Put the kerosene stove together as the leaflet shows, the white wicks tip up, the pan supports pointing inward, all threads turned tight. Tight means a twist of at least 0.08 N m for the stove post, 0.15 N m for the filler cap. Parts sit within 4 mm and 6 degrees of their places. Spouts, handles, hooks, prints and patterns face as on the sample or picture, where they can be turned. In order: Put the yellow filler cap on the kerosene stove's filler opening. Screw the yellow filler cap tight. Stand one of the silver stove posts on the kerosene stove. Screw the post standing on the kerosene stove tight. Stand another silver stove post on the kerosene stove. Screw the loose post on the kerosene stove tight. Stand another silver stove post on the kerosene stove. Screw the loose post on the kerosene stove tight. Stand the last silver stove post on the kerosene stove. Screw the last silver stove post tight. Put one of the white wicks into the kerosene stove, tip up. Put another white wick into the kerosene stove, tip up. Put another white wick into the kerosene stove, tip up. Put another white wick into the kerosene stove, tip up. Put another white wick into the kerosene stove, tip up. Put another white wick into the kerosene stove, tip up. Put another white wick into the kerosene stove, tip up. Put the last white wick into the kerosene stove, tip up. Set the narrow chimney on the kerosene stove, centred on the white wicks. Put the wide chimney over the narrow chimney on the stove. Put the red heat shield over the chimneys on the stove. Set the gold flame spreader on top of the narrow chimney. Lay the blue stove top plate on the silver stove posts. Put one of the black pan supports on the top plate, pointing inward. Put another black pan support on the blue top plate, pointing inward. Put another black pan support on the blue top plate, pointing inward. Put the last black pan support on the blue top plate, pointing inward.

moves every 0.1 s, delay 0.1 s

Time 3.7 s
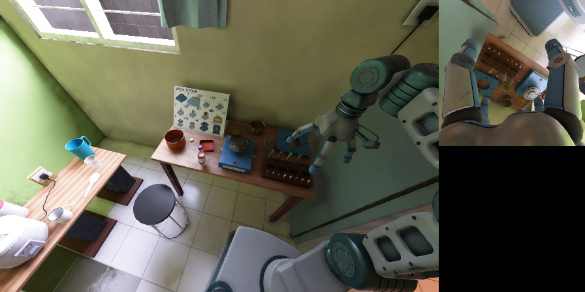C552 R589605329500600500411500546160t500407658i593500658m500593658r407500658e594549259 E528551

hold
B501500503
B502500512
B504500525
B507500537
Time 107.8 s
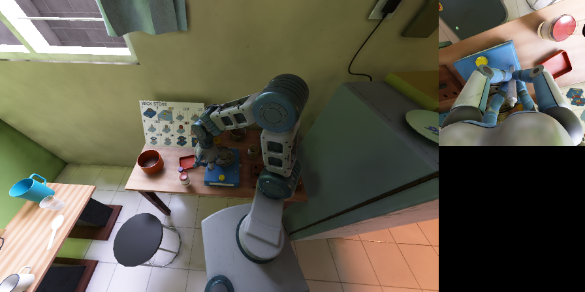C553 R490663345500600500469500595008t500486654i514500655m500514654r486500654e536551315 E489552

R499499501500555501500i470500477m500471478r526500482
R500499501500556500500
R499499501500556500500
R499499500500555500500
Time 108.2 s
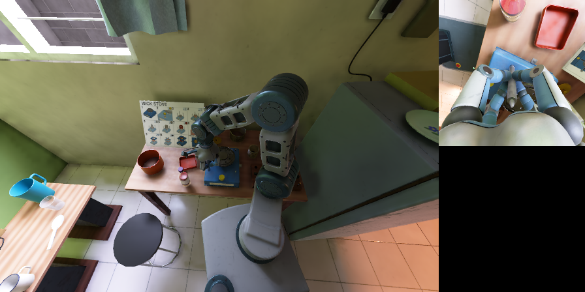C553 R490663345500600500548500588008t500486654i514500655m500514654r486500655e536551316 E489552

R500499500500555501500
R500499500500556501500
R500499500500556500500e502501500
R500499500500555500500
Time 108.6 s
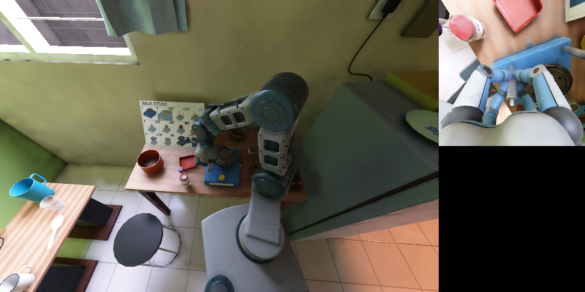C553 R490663345500600500597500526008t500487654i514500655m500514654r486500655e536550315 E489552

R500499500500551500500
R499499500500533500500
R500499500500513500500r525500483
hold
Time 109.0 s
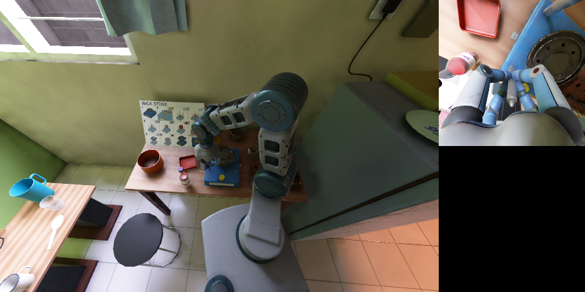C553 R490663345500600500595500468008t500487654i514500655m500514654r486500654e536550315 E489552

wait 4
R500498500m500470478r525500484
hold
hold
R500498500500498500500t500509495i483500490m500484490r513500493
R500498500500493500500t500501500i501500500m500501500r500500499
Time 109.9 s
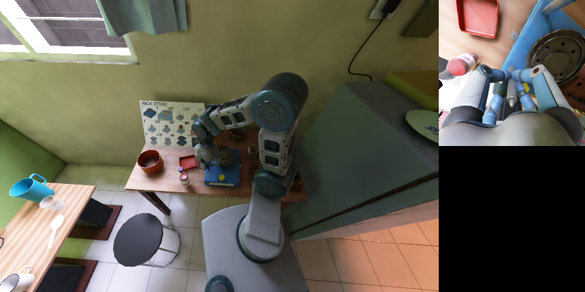C553 R490663345500600500595500468008t500486654i514500655m500514654r486500655e536550315 E489552

R500498500500474500500t500498500i502500500m500502500r498500500
R500498500500455500500t500497500i503500500m500503500r497500500
R500499500500446500500
R500500500500444500500
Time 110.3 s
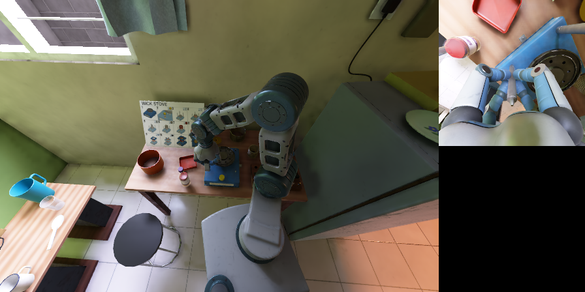C553 R489662345500600500599500513015t500484655i517500655m500517655r483500655e536550315 E489552

R500500500500443500500
R500500500500443500500
R500500500500443500500
R500500500500443500500
